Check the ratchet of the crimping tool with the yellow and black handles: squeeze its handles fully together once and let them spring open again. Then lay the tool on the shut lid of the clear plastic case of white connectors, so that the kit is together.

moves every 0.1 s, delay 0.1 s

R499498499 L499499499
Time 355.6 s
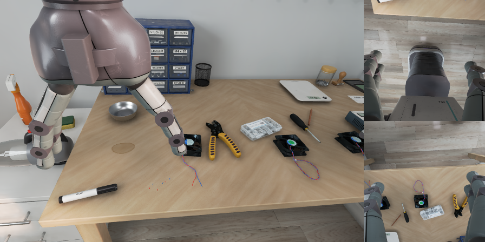C536 R599551311500600500401500490126t500425646i512574647m488574647e646534240 L485545291500600499599500511126t500575645i512426647m488426647e401506254

R497500502500496500500t500506500i500494500m500494500
R493502506500490500500t500512500i500489500m500489500e496499510
R485506515500479500500i500489500m500489500e492500520
R477510525500467500500t500510499i500490499m500490499e487496527
R471514531500459500500t500507500i500489500m500489500e482490530
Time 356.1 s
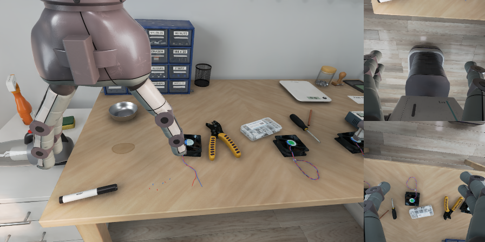C536 R595553316500600499406499466109t500436646i512562647m488562647e644534244 L485545292500600499599500511126t500575645i512426647m488426647e401506255

R470514532500457500500t500506500i500489500m500489500
R469515534501454500500t500505500i500495500m500495500 L499498498
R470515534501454501500t500506500i500496500m500496500e475490531
R470515533500454501500t500499500i500499500m500499500e473491530
R470515533501454500500t500503501i500493500m500493500e471496532
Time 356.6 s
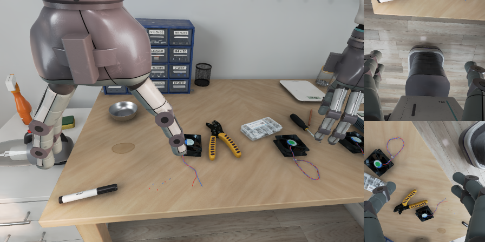C536 R579562335500600499463499407089t500445646i512552647m488552647e634528260 L485545291500600499599500511126t500575645i512426647m488426647e401506254

R471517532501455500500t500500499i500498500m500498500e470502533
R470516533501455500500t500502500e468502531
R471518532500455500500t500512500i500493500m500493500e466504530
R471519532500454500500t500503500i500501500m500501500e463507531
R472520531501455500500e463510529
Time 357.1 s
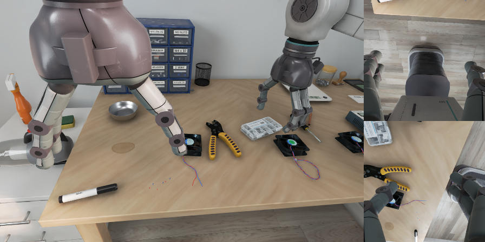C536 R563572353501600498546498411078t500451646i512546647m488546647e617527276 L485545291500600499599500511126t500575645i512426647m488426647e401506254

R472521530501454500500e462512526
R473522529501455500500e460514525
R474525529501455500500e458517524
R475529528501458500500e458519520
R478533525501466500500
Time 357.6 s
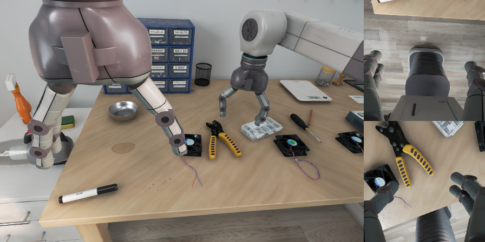C536 R548586371502600499597498477083t500449646i512549647m488549647e597534289 L485545291500600499599500511126t500575645i512426647m488426647e401506254

R482531519501476500500
R488528512501484500500
R493520507501491500500
R497513502
R499506500
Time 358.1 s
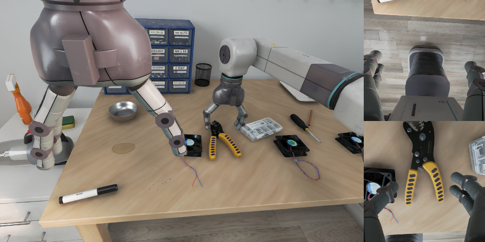C536 R541601379502600500599498511083t500449646i512549647m488549647e583543294 L485545291500600499599500511126t500575645i512426647m488426647e401506254

hold
hold
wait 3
R500497496
R500496496
hold
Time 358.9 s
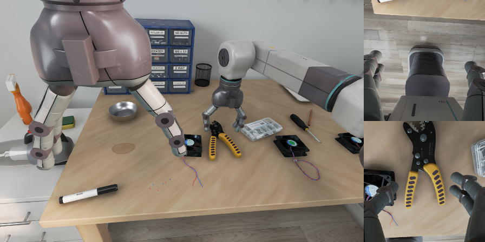C536 R541603379502600500599498511083t500449646i512549647m488549647e583544295 L485545291500600499599500511126t500575645i512426647m488426647e401506254

hold
hold
R501505498
R501512498
R501517499
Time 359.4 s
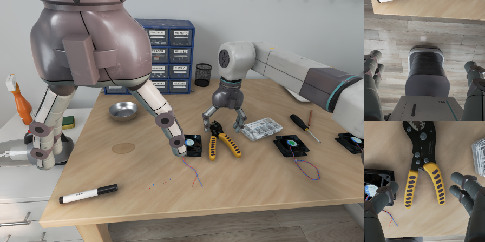C536 R541605379502600500599498511083t500449646i512549647m488549647e584544295 L485545291500600499599500511126t500575645i512426647m488426647e401506254

R501518499
R500516498
R500513498
R500508498
R500504498
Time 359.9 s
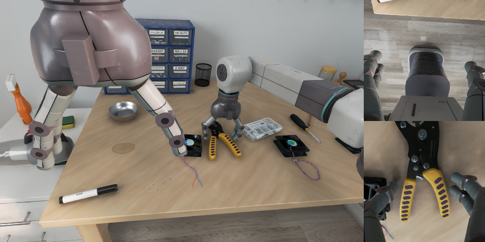C536 R541614379502600500599498511083t500449646i512549647m488549647e584549295 L485545291500600499599500511126t500575645i512426647m488426647e401506254

R500501498
hold
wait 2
R500499499t500504500i500496500m500496500
hold
Rt500504500i500496500m500496500
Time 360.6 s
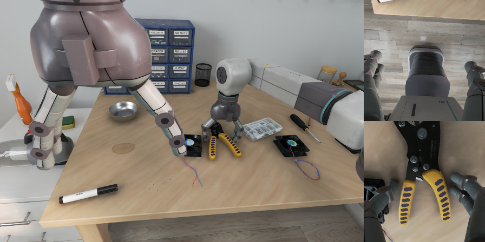C536 R541615379502600500599498511082t500450646i512549647m488549647e584550295 L485545291500600499599500511126t500575645i512426647m488426647e401506254

Rt500503500i500495500m500495500
Ri500495500m500495500
Rt500502500i500495500m500495500
Rt500503500i500495500m500501500
Ri500495500
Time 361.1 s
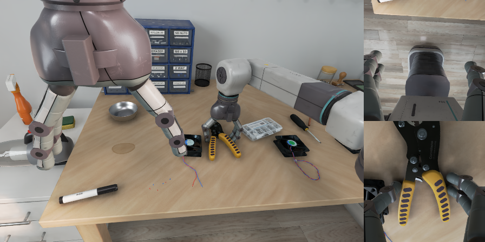C536 R541615379502600500599498511071t500454646i512542647m488543647e584550295 L485545291500600499599500511126t500575645i512426647m488426647e401506254

Rt500499500i500495500
Rt500499500i500495500
Ri500495500
Rt500503500i500498500m500498500
Rt500513499i500492499m500491500
Rt500522497i500485497m500484498
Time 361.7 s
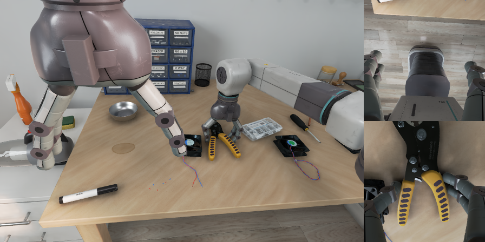C536 R541615379502600500599498511068t500455646i512536647m488544647e584550295 L485545291500600499599500511126t500575645i512426647m488426647e401506254

Rt500526495i500481495m500481497
Rt500524495i500481495
Rt500526494i500478495m500480497 L501499499500498500500t500496500i500504500m500504500
R500495498 L505502502500493500500t500495502i500504502m500504502
R500490498m500480497 L511506506499484500500t500499500i500501500m500501500
R500483497 L521511511498471499500t500497501i500502501m500502501
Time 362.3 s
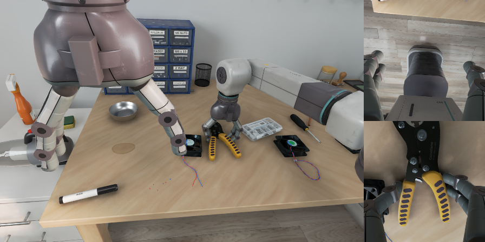C536 R541615379502600500599498511062t500458645i512535646m488541647e584550295 L486546292500600499599500515126t500572646i512429647m488429647e402506255

R501478495500502500500 L529516515497461498500t500488503i500509502m500509502
R502474490500504500500 L532518516497456498500t500501499i500499499m500499499e527498512
R503474484500506500500 L532519517497454497500t500499500i500501500m500501500e528497510
R505481478500509500500 L531518516498454496500t500493501i500506501m500506501
R505487474500511500500 L532520517498454496500t500502499i500498499m500498499
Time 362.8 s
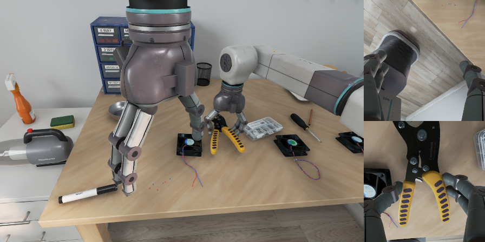C536 R542604375502600500600498505062t500459645i512535646m488541647e589544293 L501554300505600495565501576120t500568647i512431648m488431648e415503259

R505493472500511500500 L531521517499455496500t500504498
R506498471500512500500e521495491 L530521516500454496500i500495498m500495498e524499506
R506501471500512500500 L530522515501453495500e526497504
R505503471500512500500 L530522515501454495500e527499504
R505509473499511500500 L528525515502454496500e527508510
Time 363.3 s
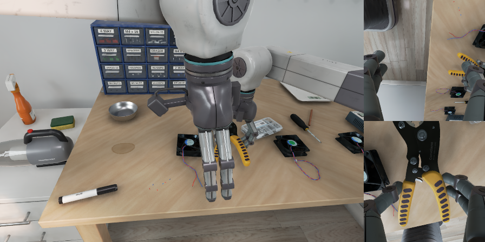C536 R545603361502600500599498483062t500459645i512535646m488541647e604540287 L519567310514599502482501598123t500570646i512430647m488430647e428502263

R504512477499510500500 L527526514502453496500e530508509
R503514481500508500500 L527529513503453496500e530511509
R502514486500505500500 L524530511504456497500
R501513492 L522533510503462497500e535515509
R500510496 L518532509503471498500e530519510
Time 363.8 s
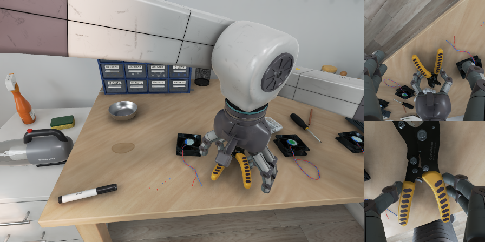C536 R547610350502600500594498467062t500459645i512535646m488541647e613542283 L534583318511598518414501551123t500571645i512430647m488430647e445505265

R499506499 L511529506502481499500e522519509
R499504499 L506524502501489499500e514518509
R499500499 L503515501501495499500e506516509
L501507499e502512507
Le501510506
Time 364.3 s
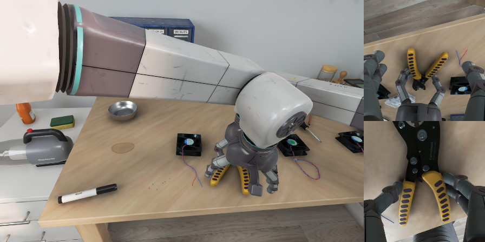C536 R547615349502600499594498467062t500459645i512535646m488541647e613543283 L541598322506597523402502519123t500571645i512430647m488430647e455512269

hold
L499499500
hold
hold
hold
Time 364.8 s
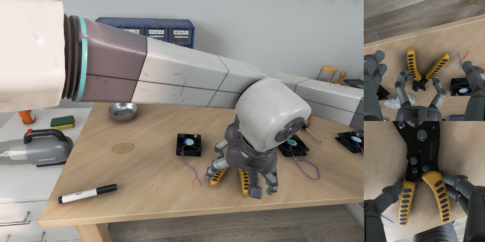C536 R547615349502600499594498467062t500459645i512535646m488541647e613543283 L541599322506597524402502519123t500571645i512430647m488430647e454514270

L499497498
L499496497
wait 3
R499500499t500513498i500489498m500490499
Rt500499500i500499500m500499500
R500500499i500501500m500501500
Rt500499500i500502500m500502500
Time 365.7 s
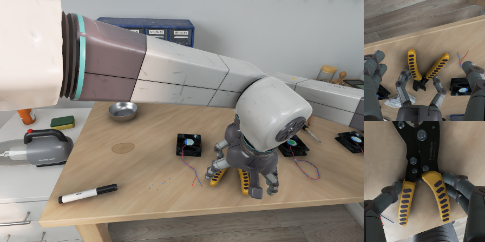C536 R547615350502600499594498467065t500457645i512536646m488542646e613544284 L541598322506597524402502519123t500571645i512430647m488430647e454514270

R500500499500501500500t500499500i500502500m500502500
Rt500498500i500503500m500503500 L499498500
R501498502500499500500t500495500i500509500m500505500 L499499502
R502497507500498500500t500495500m500503500 L499501506
R504496516500496500500m500501500 L500504513
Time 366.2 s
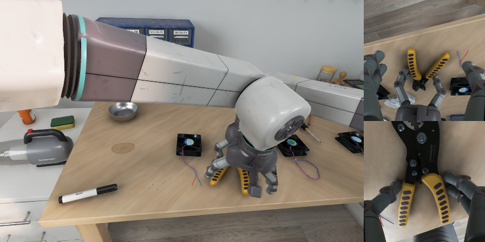C536 R548615351501600499595498468074t500453645i512541647m488546647e613544284 L541599323506597524402502519123t500571645i512430647m488430647e454514271

R505495523501494500500t500500501m500499500 L500506518
R506496526501493501500t500501500 L500510519
R508497527500493501500t500502500 L500514518
R507498523500493500500 L500517511
R506498520501494500500 L499520505e502523509
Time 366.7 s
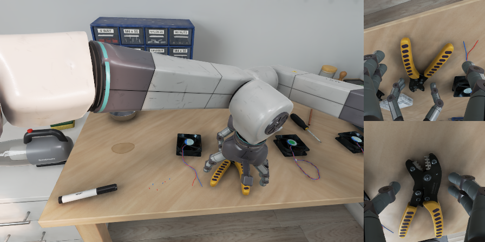C536 R552614364500600499598500479076t500453645i512545646m488546647e607546287 L541605333506597523402502519123t500571645i512430647m488430647e457521273

R504499514501496500500 L499518501e501522509
R501499508501498500500 L499514500
R500499502 L499509499
L499504499
hold
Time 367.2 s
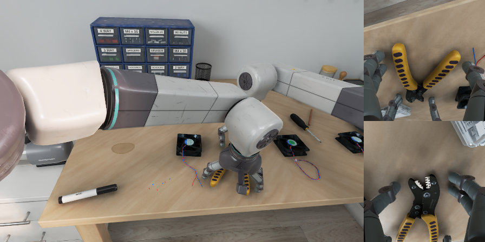C536 R553615370500600500599500484076t500453645i512545646m488546647e602547289 L541614334506597524402502519123t500571645i512430647m488430647e458528276

L499499498
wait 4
R499498499
hold
R499498499
R499498499
hold
hold
Rt500505500i500494500m500494500 L500498499t500496500i500505500m500505500
Rt500510500i500489500m500489500 Lt500492502i500505502m500505502
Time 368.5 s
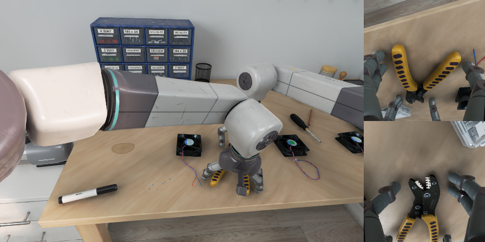C536 R553615370500600500599500484076t500453645i512545646m488546647e602547289 L541614334506597524402502519123t500571645i512430647m488430647e458528276

Rt500511500i500488500m500488500 L501499498t500497500i500501500m500501500
Rt500512500i500488500m500488500 Lt500497501i500503501m500503501
Rt500512500i500488500m500488500 Lt500489502i500510502m500510502
Rt500512500i500489500m500488500 L500498499t500501499i500499499m500499499
Rt500503499i500498499m500497499 L501498499t500493501i500505501m500505501
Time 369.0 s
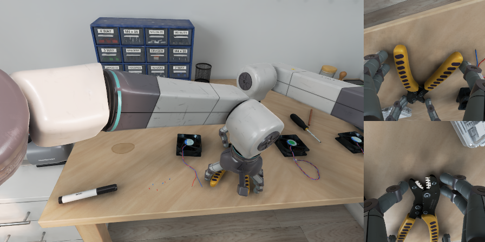C536 R553615370500600500599500484047t500467645i512531647m488532647e602547289 L542614333506597524402502519110t500563647i512436648m488436648e458529276

Rt500511496i500494498m500489497 Lt500487501i500509501m500509501
Rt500520493i500488496m500482495 L501498498t500504499i500498499m500498499
Rt500522493i500486496m500480495 Lt500508498
Rt500523493i500484496m500477494 Lt500511497i500492497m500492497
Lt500505499i500496499m500496499
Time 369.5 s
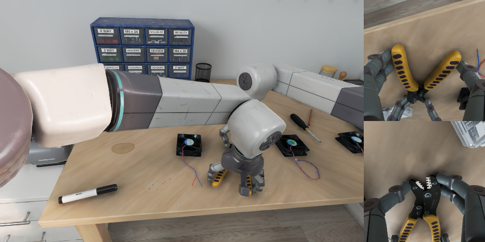C536 R553615370500600500599500484042t500470645i512526646m488532647e602547289 L543614333506597524402502519107t500563647i512439648m488439648e459529276

R499498499500504500500 L499499499t500501500
R499498499500508500500 Lt500499500
R499498498500510500500
R499497498500510500500
R499497498500509500500 Lt500498501
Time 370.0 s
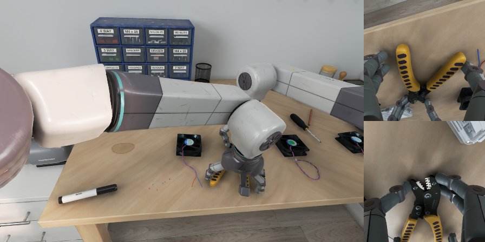C536 R553615370500600500597500475040t500471645i512524646m488532647e602547289 L543614333506597524402502519116t500568645i512435647m488435647e459529276

R499498499501509501500
Lt500497501
R499497499500502500500i500489497m500476494 Lt500496501
Lt500495501
hold
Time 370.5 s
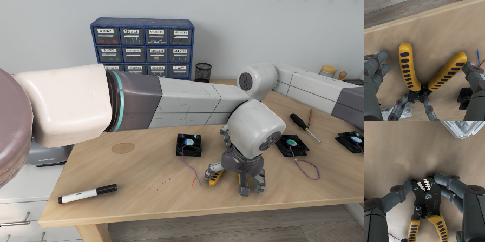C536 R553615370500600500594500465038t500472645i512523646m488532647e602547289 L542614333506597524402502519117t500568645i512435647m488435647e459529276

Lt500497501i500502500m500502500
Lt500499501i500508500m500508500
R499498498 L501498498i500511500m500512500
L501498498500499500500i500511500m500511500
L501498498i500511500m500511500
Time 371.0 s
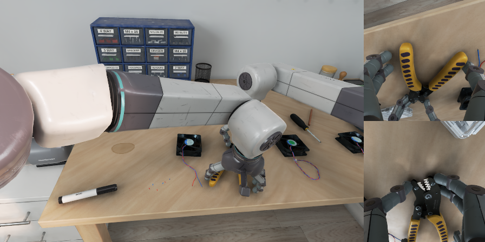C536 R553615370500600500594500465038t500472645i512523646m488532647e602547289 L543614333506597524402502519109t500570645i512443647m488443647e459529276

L502498498500499500500i500511500m500512500
L503498498500498499500t500497500i500511500m500512500
L504499498500498499500i500512500m500512500
L504499498500498500500i500512500m500512500e505511502
L504498498500498500500i500512500m500499500e504511502
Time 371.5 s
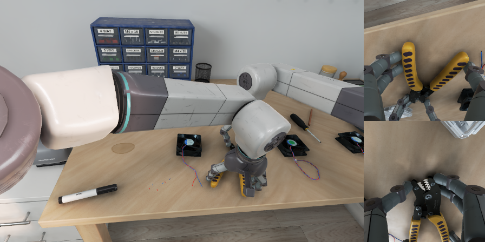C536 R553615370500600500594500465037t500473645i512522646m488532647e602547289 L544614333506597524401502516095t500571644i512459647m488459647e461529276

L504498498500498499500t500492502i500500499m500500499e503510502
L504498498500498499500t500477503i500503499m500505499e504510502
L505498498500498500500t500467503i500510498m500515498
L505499498500498500500t500464501i500519496m500519497
Rt500521493i500490497m500473492 L503499498501498499500t500473500i500520496m500518497e503509502
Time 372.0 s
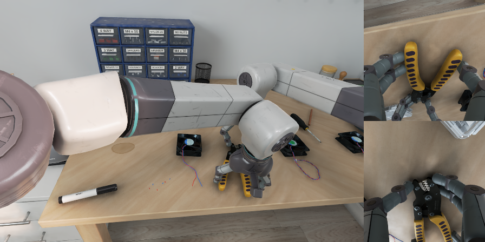C536 R553615370500600500594500465033t500475644i512520645m488531647e602547289 L547614332505597523401502512074t500556646i512465646m488465646e463532276

Lt500475497i500524494m500522495
Rt500521493m500474492 Lt500480496i500521495m500520495
Lt500479495i500521495m500521495
Rt500520493i500495499m500476493 L499497500500500500500
Rt500519493i500496499 Lt500477496
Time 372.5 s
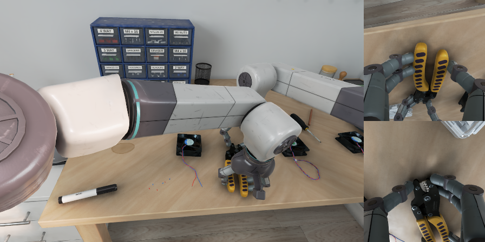C536 R553615370500600500593500464031t500475645i512517645m488529647e602547289 L548614332505597524401503511048t500543645i512478645m488478645e463533276

Rt500518494m500477493 L498498500
Rt500514496i500497499m500483495 Lt500482497i500513496m500513496
Rt500505499i500499500m500494499 L497498500500500500500t500494500i500505499m500505499
Rt500499500i500501500m500501500 L497498500t500501500i500499500m500499500
L495498500500501500500t500501500i500499500
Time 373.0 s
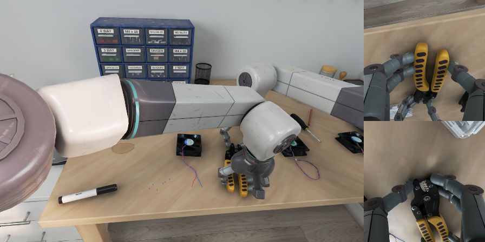C536 R553615370500600500593500464032t500474645i512518645m488529647e602547289 L548614332506597524401503511049t500545645i512479646m488478645e463533276

R500498498t500499500i500502500m500502500 L494499500t500501500i500498500m500498500
Rt500499500i500503500m500502500 L492499500500501501500t500499500i500499500m500499500
Rt500495500i500509501m500506500 L491499499500502501500t500501500i500495500m500494500
Rt500488500i500517501m500511500 L490499499501502501500t500506500i500482500m500482500
Rt500481499i500521501m500515500 L490499499500502501500t500513500i500472499m500472499
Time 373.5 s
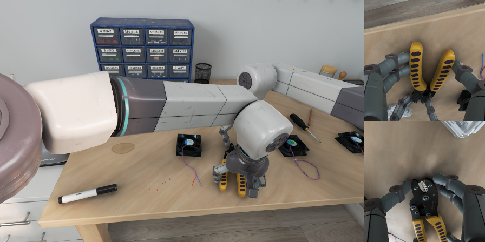C536 R553615370500600500593500464042t500469645i512523646m488533647e602547289 L544614332506597524401503514068t500553645i512469646m488469646e460532277

Rt500478499i500523501m500517500 L491499499500502500500t500515499i500467497m500467497
Rt500487500 L492500498500502500500t500517498i500470495m500470496
Ri500510500m500506499 L493499498500502501500t500511500i500481499m500481499
Rt500500501m500501500 L494497499500502501500t500505501i500495501m500495501
Rm500499500 L496492499t500499502i500504503m500503503
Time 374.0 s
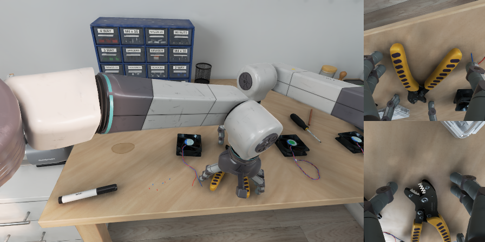C536 R553615370500600500593500464084t500448645i512548647m488551647e602547289 L540614332506597523402502518126t500577644i512427644m488428644e456531278

Rt500501500m500499500 L498486499t500497501
L498476498t500495500
R499498498 L494467496t500495500
R499497495 L484461492t500495500
R498497492501500499500 L474462489
